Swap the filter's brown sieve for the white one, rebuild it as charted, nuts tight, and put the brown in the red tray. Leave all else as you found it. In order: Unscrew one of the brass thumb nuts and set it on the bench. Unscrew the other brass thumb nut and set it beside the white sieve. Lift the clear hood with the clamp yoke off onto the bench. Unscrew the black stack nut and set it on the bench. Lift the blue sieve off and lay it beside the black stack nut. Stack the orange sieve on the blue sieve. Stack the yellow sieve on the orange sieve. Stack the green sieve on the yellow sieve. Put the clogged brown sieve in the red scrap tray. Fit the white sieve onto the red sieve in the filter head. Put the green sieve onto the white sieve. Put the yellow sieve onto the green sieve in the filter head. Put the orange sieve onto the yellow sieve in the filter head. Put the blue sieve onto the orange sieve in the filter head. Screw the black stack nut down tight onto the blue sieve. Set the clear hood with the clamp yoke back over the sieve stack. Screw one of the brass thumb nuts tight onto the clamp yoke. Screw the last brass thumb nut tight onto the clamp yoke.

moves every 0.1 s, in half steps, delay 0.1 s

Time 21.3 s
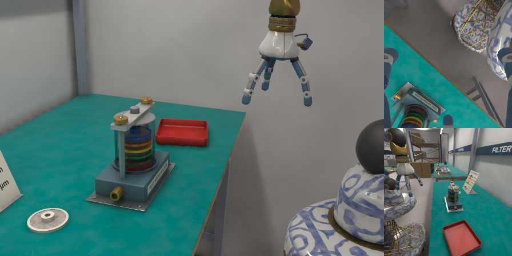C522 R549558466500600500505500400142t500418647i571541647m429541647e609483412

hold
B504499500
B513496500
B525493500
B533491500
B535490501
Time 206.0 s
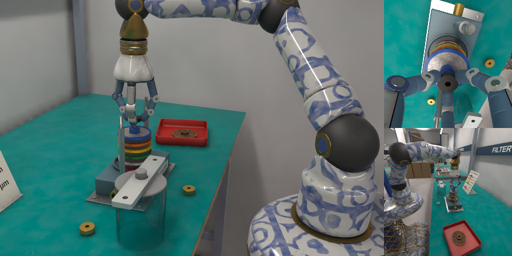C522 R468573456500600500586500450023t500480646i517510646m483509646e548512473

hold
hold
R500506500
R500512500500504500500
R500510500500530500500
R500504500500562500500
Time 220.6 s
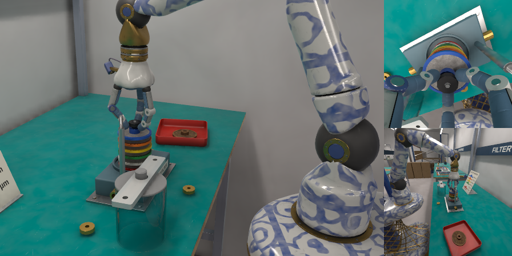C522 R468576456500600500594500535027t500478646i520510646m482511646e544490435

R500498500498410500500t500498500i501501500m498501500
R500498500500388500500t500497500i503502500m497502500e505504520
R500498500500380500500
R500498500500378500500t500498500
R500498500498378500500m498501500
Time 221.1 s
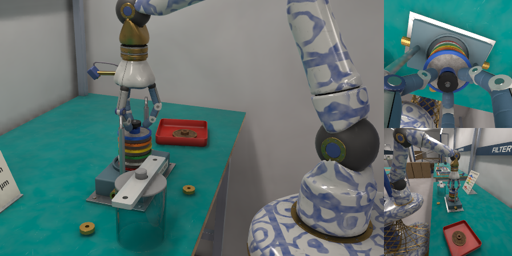C522 R468575456500600500534500594034t500475647i522512646m479512646e545491438

R502500500498378498500t500499500e505508524
R500500500500376500500t500499500i501501500
R500500500500378500500i501501501
R500500500500380500500m499500500e504510528
R500500500498378500500
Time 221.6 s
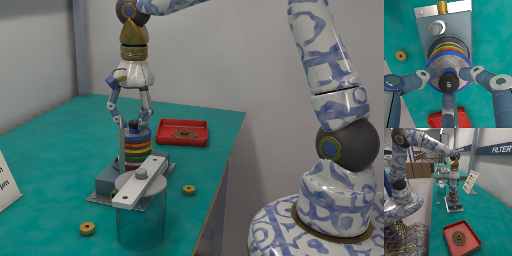C522 R468575456500600501422500563037t500473647i523513647m477513646e547493445

R500500500498378500500
R500500500500380500500
R500500500500380500500e504516536
R500500500500378498500
R500500500500378498500
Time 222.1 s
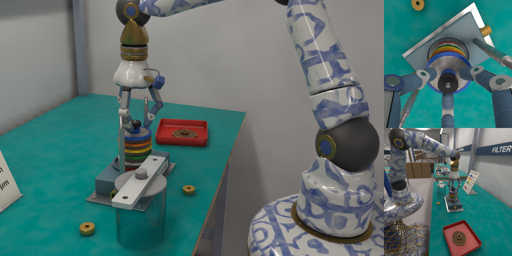C522 R468575456500600500405500468038t500473647i524513647m477513646e548495452

R500500498498378500500e504524538
R500500500498378500500
R500500502498378500500
R500500500500378500500e500530542
R500500500500378500500
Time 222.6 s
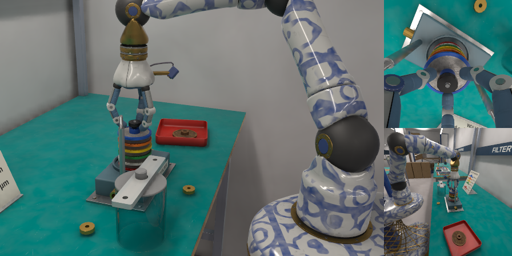C522 R468575456500600500488500401038t500473647i524513647m477513646e549501462

R498502500500378500500
R500502498500380500500t500503500i497499500m502499500e496538538
R500500500500396500500t500505500i495497500m504498500
R500500500500420500500
R500502498500454500500t500505500i495497500m504498500
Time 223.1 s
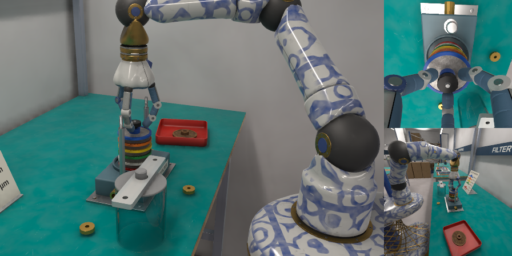C522 R468576456500600500583500444030t500477647i520511647m479512646e548512473

R500502500500484500500m504498500
R500500500t500505498i493496497m506497498
Rt500509496i488493494m511494495
R500500500500506500500t500511495i485491492m513492493
R500500500500532500500i486491492m512493493
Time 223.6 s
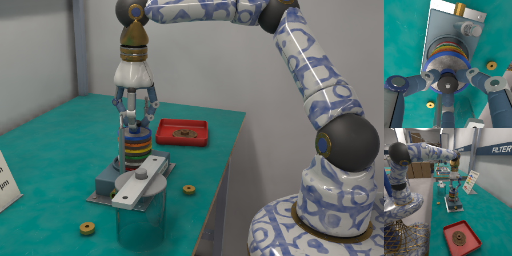C522 R468576456500600500586500449025t500479646i518511647m482510646e548512473

R500500498500562500500
R500498500500592500500t500511495i486492492m512492493e503474476
R500498500500612500500m511492494
R502498500500622500500t500513494i483492491m513490493
R502498500500622500500t500514493i481491489m515489491e502466462
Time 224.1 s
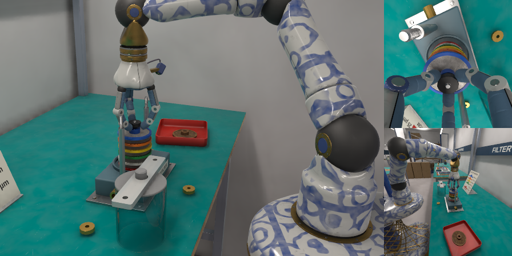C522 R468576456500600500530500405024t500480646i518509646m483511645e549507468

R502498500500622500500t500515493i481490489m516489491
R500498500500622500500
R500498500500622500500e496476462
R502498500500622500500
R502498500502622500500
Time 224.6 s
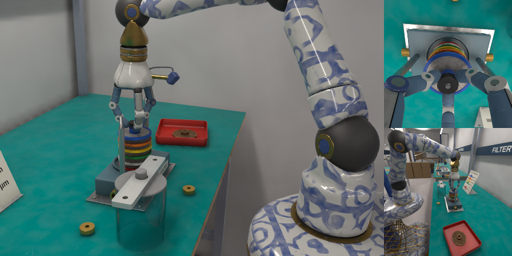C522 R468576456500600500427500432024t500480646i517509646m483511645e548498457

R502498500502622500500e494482466
R502498500500622500500
R502498500500622500500m516488490
R502496500500622500500
R502498500500622500500e495490476
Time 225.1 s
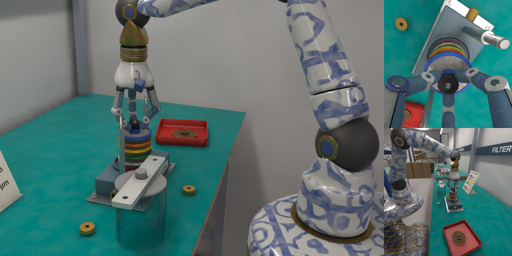C522 R468576456500600500411500546024t500481646i518510646m483511645e547493446

R502498500500624500500
R502496500502622500500
R502496500502622500500i480491489m515487490
R502498500500622500500e495496482
R502496500500622500500
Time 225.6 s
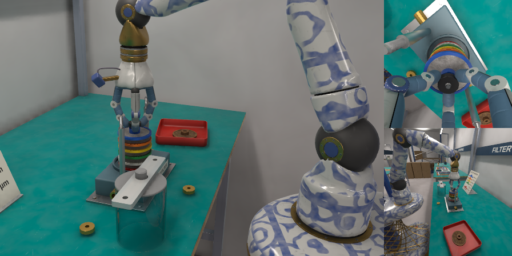C522 R468576456500600500492500600024t500480646i518510646m483510645e545491441

R502496500502622498500
R502496500502622498500
R502496500502618500500t500511495i485493493m512491494e497496486
R502496500502604500500t500504498i495497498m504497498
R502496500500578500500t500499500i501500500m500501500
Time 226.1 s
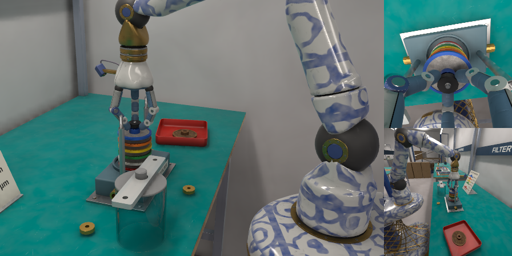C522 R468576456500600500585500553024t500480646i517510646m483510645e544490436

R502496500500516500500t500499500i501501500m499501500
R502498500500454500500t500499500i501502500m498501500
R500498500500410500500t500499500i501502500
R500498498500388500500t500498500i503502500m497501500
R500498500500378500500m498501500e507504522
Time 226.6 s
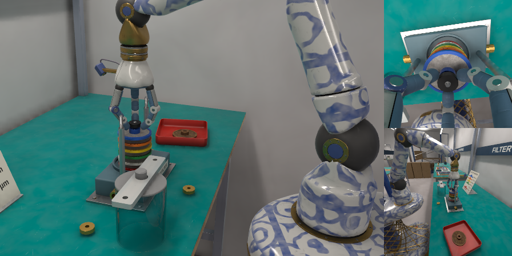C522 R468575456500600500571500570030t500477646i520512646m481511646e544490436

R500500500498378500500t500497500m498501500
R500500502498378500500i502501500m498501501
R500500500500378500500
R500500500500378500500t500499500e507508524
R500500500500376500500m499501500
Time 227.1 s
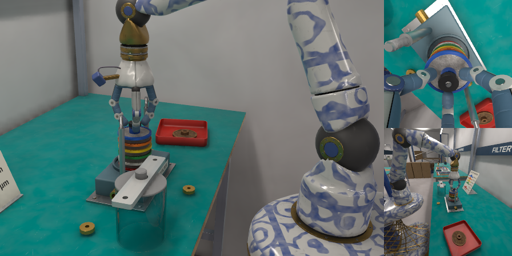C522 R468575456500600500468500595036t500474647i523513646m478513647e545491441

R500500500498376500500
R500500498498378500500
R500500500500380500500e506512532
R500500500500378500500
R500500502500378498500
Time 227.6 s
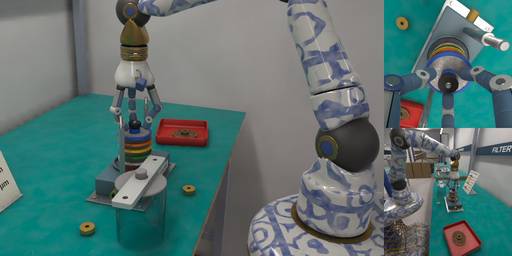C522 R468575456500600500401500512038t500473647i523513646m477514646e547494448

R500500500500378500500e504518534
R500500500500378500500
R500498500498378500500
R500500500498378498500e502526542
R500500500500378500500
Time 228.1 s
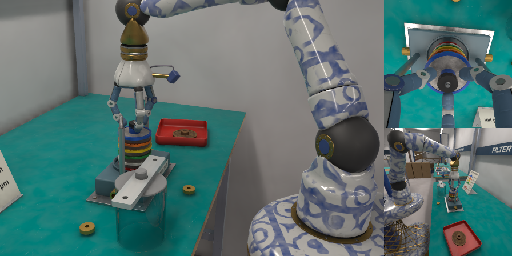C522 R468575456500600500446500416038t500473647i523513646m477514646e549498457

R500500500500378500500
R500500498500378500500e500534542
R500502500500376500500
R500502500500382500500t500503500i498499500m502499500
R500502498500398500500t500505500i496498500m504498500
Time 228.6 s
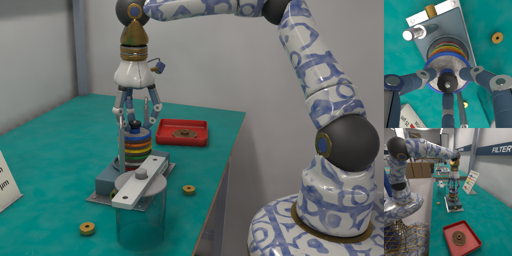C522 R468576456500600500553500415038t500473647i523513646m477514646e549507468

R500502500500418500500t500505500e495530526
R500500502500452500500t500505500i496498500m504497500
Rt500501500i498499500m502499500
R500500498500498500500t500504498i495497498m505497498
Rt500510496i488493494m512493494
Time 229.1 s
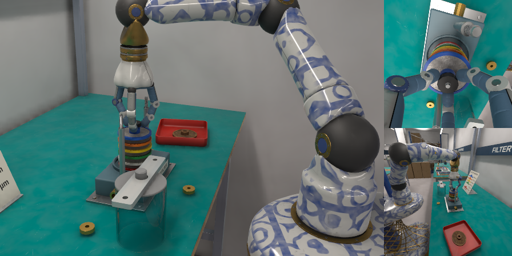C522 R468576456500600500587500450028t500478647i519511647m481511647e548512473

R500500498500506500500t500516492i481489489m519489489
R500498498500530500500t500520490i477487485m523486485
R500498500500558500500t500514493i483491491m516490491
R500498500500586500500m514490492
R502498500500604500500t500513494e504470470
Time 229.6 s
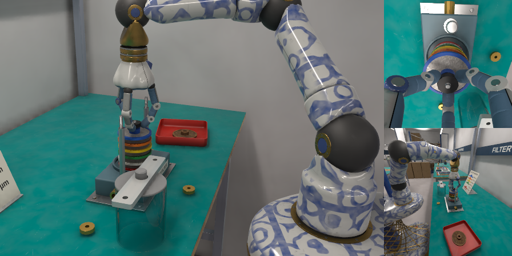C522 R468576456500600500561500421024t500480646i517510645m483510645e549508470

R502498500500612500500t500515493i481490490m517489490
R502498500500614500500t500518491i479488487m520488487
R500498500500616500500t500520490i478487486m523486486
R500498500500616500500m523487485e498474466
R500496500500614500500t500519490
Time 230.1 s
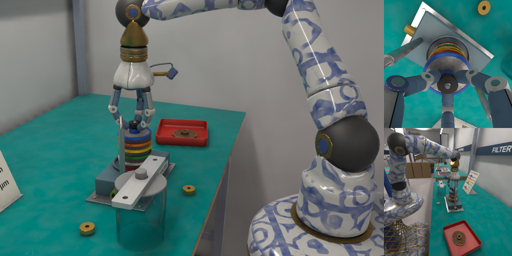C522 R468576456500600500463500407023t500480646i517510645m483510645e549500460

R502496500500612500500i478486486
R502496500502614500500
R502496500502614500500e496482468
R500496500500614500500
R502496500500614500500
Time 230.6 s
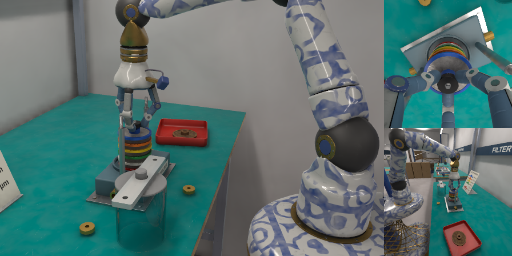C522 R468576456500600500403500475023t500481645i517510645m483510645e548496453

R502496500500614500500
R502496500500612500500e495490476
R502496500500614500500
R502496500502616500500
R502496500502614498500
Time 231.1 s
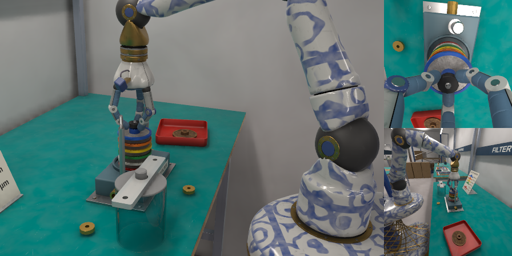C522 R468576456500600500430500571023t500480645i517510645m483511645e546493445

R502496500500614500500
R502496500500614500500i477487485m521485486e497494484
R502496500502614500500
R502496500502614498500
R502496500500614500500
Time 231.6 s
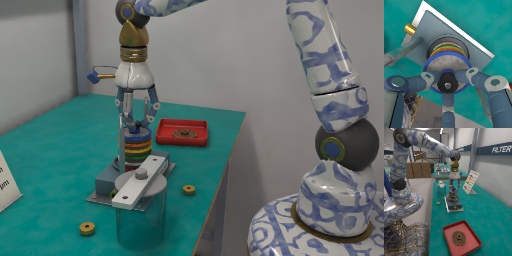C522 R468576456500600500526500596023t500480646i518509645m483510645e545491439

R502496500500614500500
R502496498502612500500e499498488
R500496500502596500500t500517492i476494488m516484489
R502496500500580500500t500515493i477497489m512483490
R502496500500572500500t500517492i474497488m514481489
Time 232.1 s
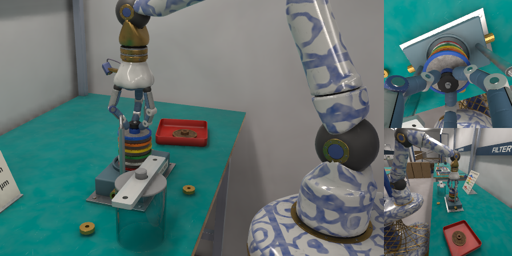C522 R468576456500600500594500534023t500480645i520505645m486513645e544490436

R502496502500566500500t500519490i472496485m516479486
R502496500500542498500i471497485m515478486
hold
R502498500i471498485m514477486
hold
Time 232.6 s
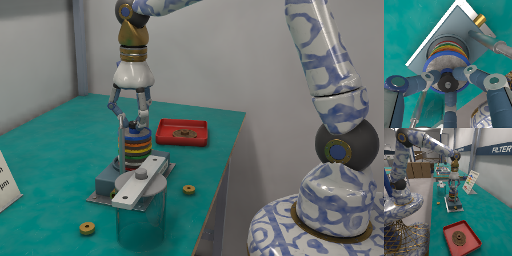C522 R468576456500600500600500497023t500480646i519505645m486513645e543490434

R502498500502500500500t500515493i478495489m514484490
R502496500502494500500t500505498i492499497m504494497
R502496500500488500500t500499500i501500500m500501500
R502496502498490500500t500499500i501500500m499501500
Rt500499500i501501500m499501500
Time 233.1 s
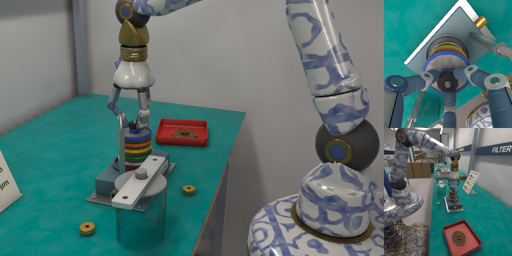C522 R468576456500600500600500503026t500478646i521505646m485513645e543490434

R500498500t500499500i502501500m499501500
Rt500497499i503502500m497502500
Rt500497499
R500492500i502502500m497501500
R500482500t500498500i501504500m496500500
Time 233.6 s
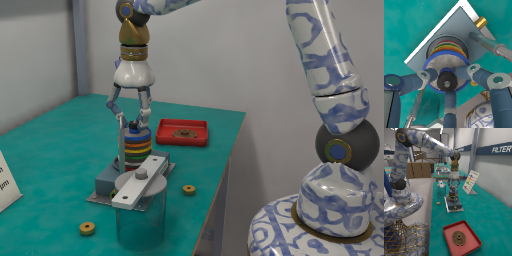C522 R468575456500600500600500504034t500474646i524507646m481515645e543490434

R500466500t500499501i501505501m496499501
R500452498500496500500t500499501i500505501m496499501
R500450494500484500500t500499501
R503456490500470500500
R503466482500448500500m499500500
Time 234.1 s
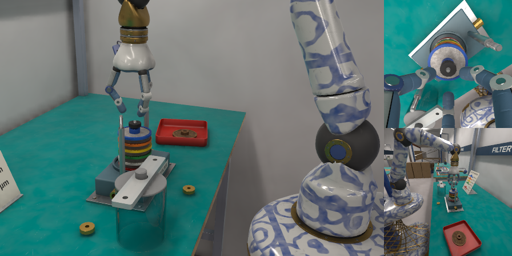C522 R468565455500600500599500512038t500472647i524513646m477514646e545489432

R505470472500424500500
R506474462500404500500e516492497
R508482456500394500500
R511490449498388500500
R511496443498388500500
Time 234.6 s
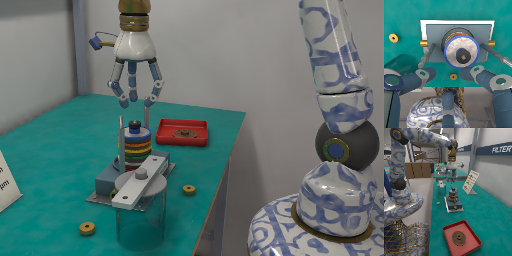C522 R470558445500600500553500585039t500472647i524513647m476514646e550486429

R511500439500386500500
R511500439500386500500
R511502441498386498500
R511506441498386498500
R511512441498386500500e510498495
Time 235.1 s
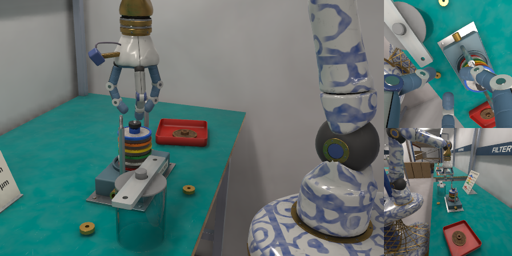C522 R473559429500600500453500588039t500472647i524513647m476514646e554484425

R511514439498386500500
R511516441498386500500
R511518439500386500500
R511518445500388500500
R511518449498386498500
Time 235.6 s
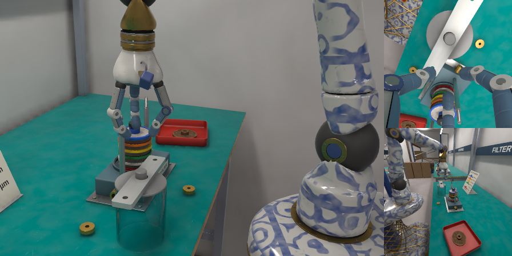C522 R476563414499600501401499514039t500472647i524513647m476514646e556484423

R508518456498392498500e493502510
R506518464498404500500e493502514
R505516474498426500500
R503516480500448500500
R501514488500468500500
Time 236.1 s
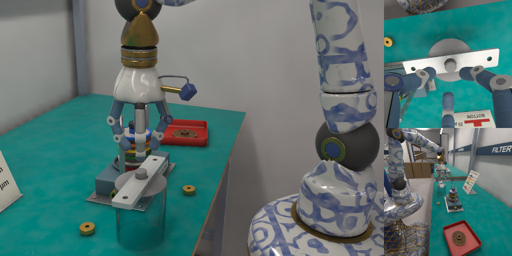C522 R478568404500600500424500435039t500472647i524513647m476514646e554484424

R500508496
R502504500
R502502500500500500500
hold
hold
R498510500
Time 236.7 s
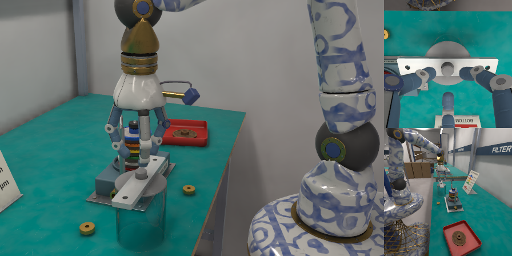C522 R478570403500600500431500427039t500472647i524513647m476514646e554484425

R498522500
R498534500
R500536500t500503500i498499500m502499500
R500528500t500509500i493496500m507496500
R500516500t500512500i490494500m510494500
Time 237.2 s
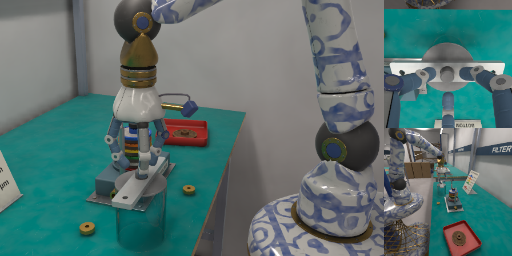C522 R478576403500600500431500428038t500473647i523513647m476514646e551486427

R500508500t500506500i495498500m505497500
Rt500506498i492496497m507495497
Rt500512493i485492491m514492491
Rt500514492i483490489m516491490
R500498500t500511494i486491491m513493492
